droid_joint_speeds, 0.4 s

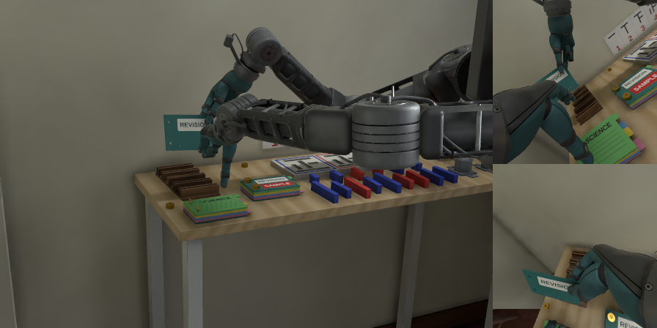R joints 50 32 -25 99 30 -101 107, 657 -256 187, 41 51 -76, 39 -85 -36, 0, tips 15 39 124, 24 52 125, 7 52 125, -10 42 56. L joints 89 16 -96 72 107 -29 -24, 630 -120 112, 17 -27 -95, -33 89 -31, 96, tips 15 11 123, 24 -105 125, 6 -106 126, -10 -40 66. Torso joints 204. Base. Camera 578 1203 541, -1 -95 -30, -100 1 2

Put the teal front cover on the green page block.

[-0.17, -0.25, 0.27, 0.10, 0.29, -0.07, 0.33, 1.00, 0.000, 0.000, 0.000, 0.000, 0.000, 0.000, 0.000, 0.000, 0.000, 0.000, 0.000, 0.000, -0.41, 0.23, 0.60, 0.19, 0.29, 0.21, -0.82, 0.00, 0.000, 0.000, 0.000, 0.000, 0.000, 0.000, 0.000, 0.000, 0.000, 0.000, 0.000, 0.000, 0.001, 0.000, 0.000, 0.000]
